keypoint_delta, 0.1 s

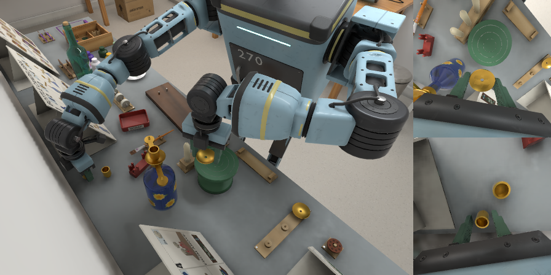R -386 749 511, -6 100 7, 73 9 -68, 42. L 10 571 450, 0 100 0, 92 0 -39, 53. Base. Camera 776, 2 74 67, 100 -2 0

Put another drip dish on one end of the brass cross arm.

R500500500 L458476520492500509507500492 B500500500
